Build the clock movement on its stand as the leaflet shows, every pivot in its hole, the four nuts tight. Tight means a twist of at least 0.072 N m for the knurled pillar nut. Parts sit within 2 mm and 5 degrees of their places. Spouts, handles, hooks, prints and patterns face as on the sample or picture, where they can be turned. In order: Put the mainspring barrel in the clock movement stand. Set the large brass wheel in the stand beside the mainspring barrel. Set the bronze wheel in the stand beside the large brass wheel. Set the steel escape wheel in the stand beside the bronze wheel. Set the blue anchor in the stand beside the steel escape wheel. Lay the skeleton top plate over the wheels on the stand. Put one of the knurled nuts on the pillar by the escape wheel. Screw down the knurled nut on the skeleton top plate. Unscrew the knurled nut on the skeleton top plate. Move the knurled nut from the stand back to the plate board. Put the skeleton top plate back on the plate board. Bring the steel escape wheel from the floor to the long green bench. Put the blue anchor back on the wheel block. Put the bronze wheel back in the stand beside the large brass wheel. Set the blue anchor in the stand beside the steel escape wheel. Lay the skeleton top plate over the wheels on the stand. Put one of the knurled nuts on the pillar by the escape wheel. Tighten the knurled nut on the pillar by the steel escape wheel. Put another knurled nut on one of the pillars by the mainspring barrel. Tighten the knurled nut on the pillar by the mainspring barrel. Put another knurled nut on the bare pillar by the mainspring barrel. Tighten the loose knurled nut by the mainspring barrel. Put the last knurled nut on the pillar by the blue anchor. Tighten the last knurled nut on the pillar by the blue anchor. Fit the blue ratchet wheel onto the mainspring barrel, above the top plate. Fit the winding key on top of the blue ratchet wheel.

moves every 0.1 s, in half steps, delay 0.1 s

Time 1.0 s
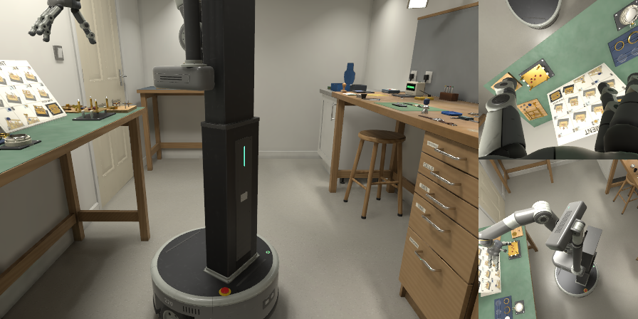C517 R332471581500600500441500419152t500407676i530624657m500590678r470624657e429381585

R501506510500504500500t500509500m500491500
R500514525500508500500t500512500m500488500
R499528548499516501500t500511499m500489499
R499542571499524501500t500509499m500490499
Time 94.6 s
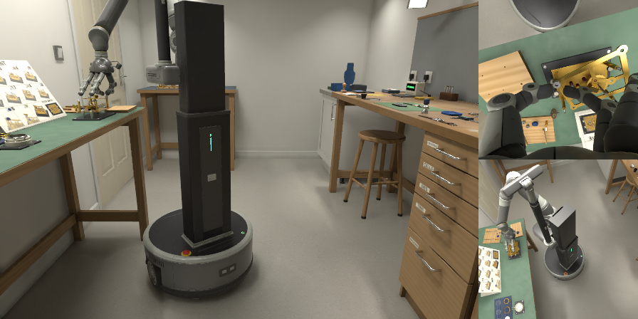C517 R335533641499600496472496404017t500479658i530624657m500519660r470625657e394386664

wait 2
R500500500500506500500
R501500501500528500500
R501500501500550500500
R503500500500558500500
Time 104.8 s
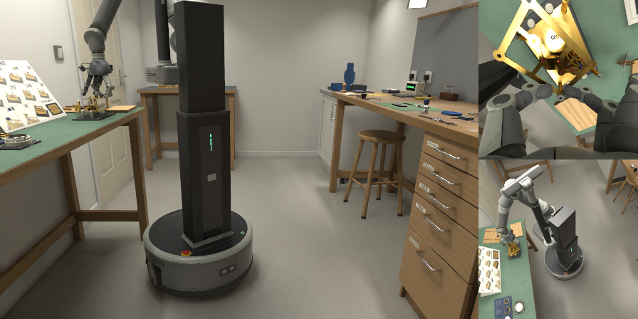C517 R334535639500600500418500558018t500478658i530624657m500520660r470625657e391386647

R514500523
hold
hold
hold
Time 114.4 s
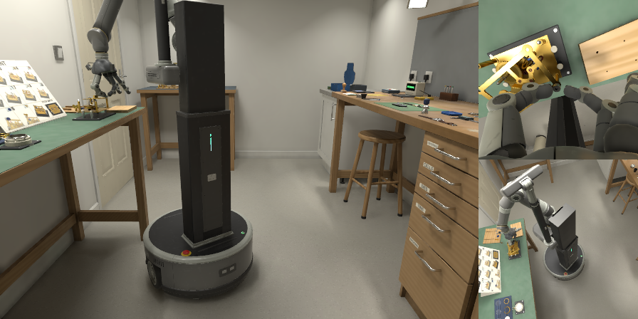C517 R336534642500600500555500583018t500478658i530624657m500520660r470624657e394385638

R500500500501600501500
R500500500500576500500
R500500500500536500500
Ri500502498
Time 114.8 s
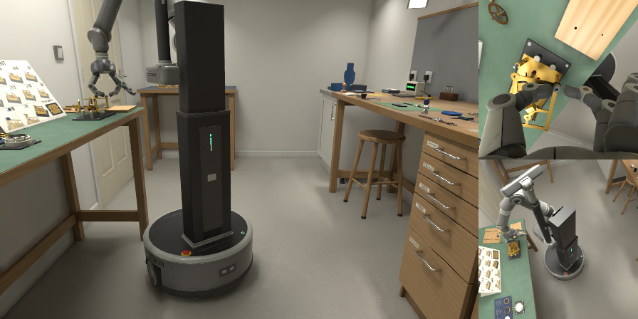C517 R336534642500600500591500542018t500478658i530623659m500520660r470625657e394385634

hold
hold
Rt500505500i500502498m500495500
hold
Rm500495500
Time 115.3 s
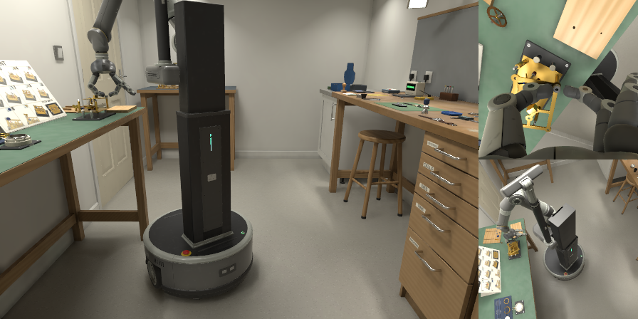C517 R336534642500600500591500542012t500481658i530622659m500517660r470625657e394385634

Rt500499500m500495500
Rm500495500
Rt500500499m500499499
Rt500503498i500500499m500498498r500498502
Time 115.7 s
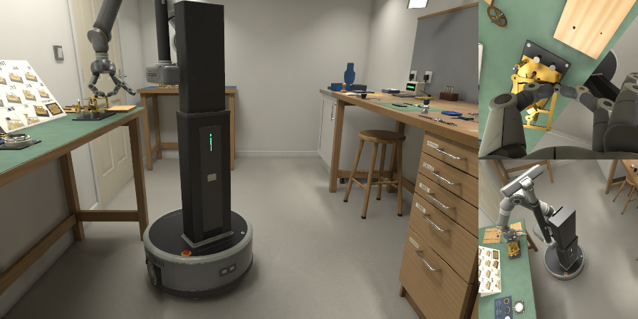C517 R336534642500600500591500542009t500480658i530622659m500513661r470625657e394385634

Rt500504498i500496503m500497498r500493506
R500500500500476500500t500505498i500494505m500496498r500492506
R501500501500434500500i500495504r500492506
R501500501500408500500i500497502r500492506
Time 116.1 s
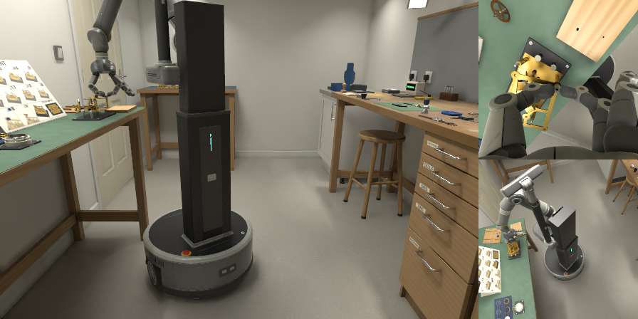C517 R336534642500600500578500562008t500482658i530614666m500513660r470616664e394385636

R501500501500400500500t500503499r500492505
R501500501500398500500i500499500r500492505
R500502500501398499500r500492505
R500502500501398499500i500503498r500492505
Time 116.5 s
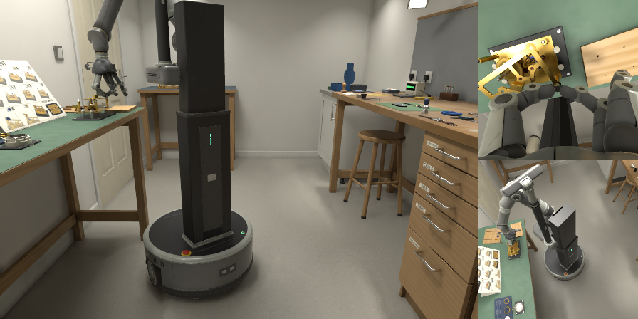C517 R336534642500600500511500599007t500482658i530606671m500513660r470607670e394384641

R500502500500398500500
R500502500499398499500
R500502500499400499500
R500502500500400500500
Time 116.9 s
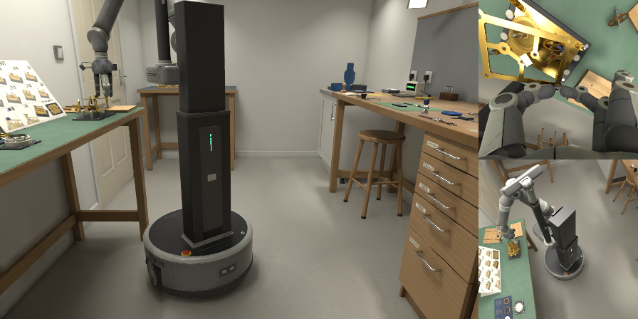C517 R336534642500600500438500578007t500482658i530609670m500513660r470601674e393385647

R501500499500398500500
R501502499500398500500
R501502499500398500500m500495498r500499500
R501500499500422500500
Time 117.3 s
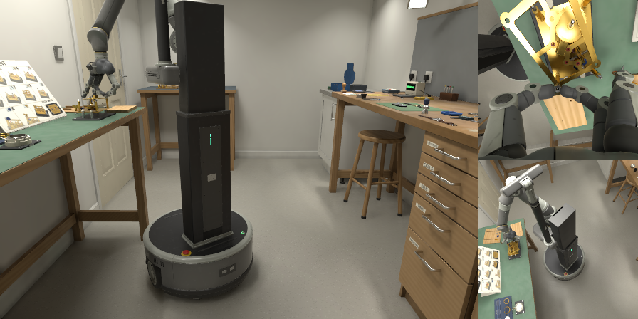C517 R335534641500600500401500511007t500483657i530609670m500513660r470600674e393385652

R501500501500464500500
R501498501
R501496501
hold
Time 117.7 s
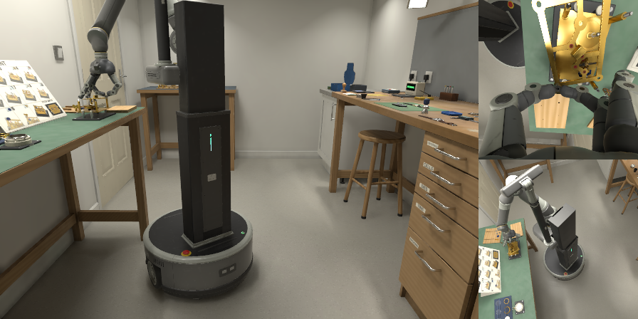C517 R336534641500600500400500494007t500483658i530609670m500513660r470600674e393385653

Rm500495497
hold
Rm500494497
hold
Rt500501500i500501499m500497499
R503502500t500500499i500501500m500501500
R501504501500524500500t500498500m500502500
R501504501500566500500t500497500i500501499m500503500
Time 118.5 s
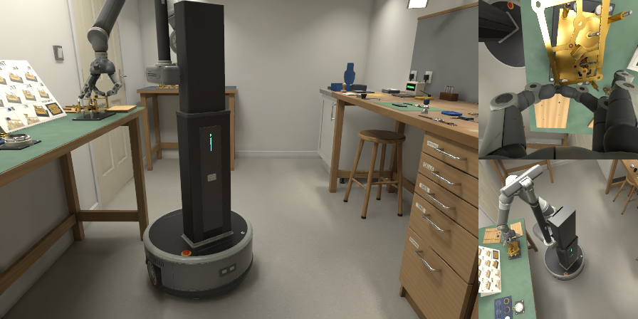C517 R336534642500600500400500502008t500483657i530608670m500514660r470600674e393385653

R500502500500592500500t500495500m500504500
R500500500500600500500t500497500i500498502m500504500
R501500501500602500500i500502499r500504498
R501500501499602501500i500509493m500502500r500514492
